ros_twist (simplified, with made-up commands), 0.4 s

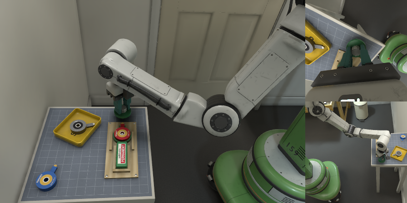R 729 -237 42, 0 0 -100, -93 -37 0, 27. Base. Camera 885 380 674, -29 -67 -68, -94 33 8

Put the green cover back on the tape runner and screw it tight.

twist: {linear: {x: 0.033, y: 0.135, z: 0.072}, angular: {x: 0.00, y: -0.01, z: 0.72}}
gripper: {position: 0.017}
cmd_vel: {linear: {x: 0.000, y: 0.000}, angular: {z: 0.000}}
